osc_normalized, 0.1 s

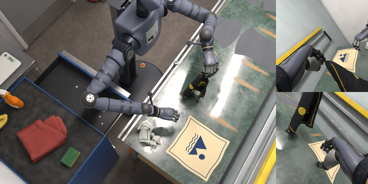R 468 -308 140, 25 16 -96, 80 52 29, 48, tips 14 15 124, 21 78 125, 4 79 125, -12 79 122, -28 81 109. L 524 -42 328, 36 -37 -86, -57 64 -52, 0, tips 14 -54 118, 23 -60 125, 4 -57 125, -12 -53 121, -27 -55 109. Base. Camera 573 -770 1581, -23 31 -92, 82 57 -2

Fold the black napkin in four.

[0.017, 0.008, 0.003, 0.004, -0.010, -0.004, -0.04, 0.000, 0.000, 0.000, 0.000, 0.000, 0.000, 0.000, 0.000, 0.000, 0.000, 0.000, 0.000, 0.000, 0.000, 0.000, 0.010, 0.032, 0.063, -0.028, -0.030, 0.043, 1.00, 0.000, 0.000, 0.000, 0.000, 0.000, 0.000, 0.000, 0.000, 0.000, 0.000, 0.000, 0.000, 0.000, 0.000, 0.000, 0.000, 0.000, 0.000]
